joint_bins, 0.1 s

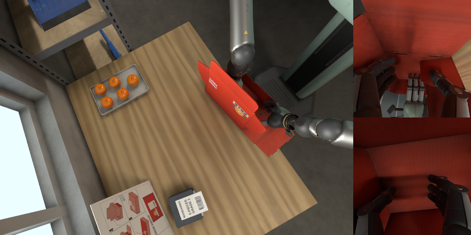R joints 91 14 -116 85 -64 3 66, 533 -57 800, 0 1 -100, -11 99 1, 69, tips 0 -45 145, 23 42 146, 0 42 146, -23 42 146. L joints 92 52 -123 112 -28 4 -25, 483 120 835, 10 -56 -82, 99 17 1, 75, tips 0 48 145, 23 -45 147, 0 -45 147, -23 -45 147. Torso joints 725. Base. Camera 860 210 1716, -4 -29 -96, -87 47 -11

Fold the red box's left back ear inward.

128 128 128 128 128 128 128 148 128 128 128 128 128 128 128 128 128 128 128 128 128 130 128 129 128 128 126 151 128 128 128 128 128 128 128 128 128 128 128 128 128 128 128 128
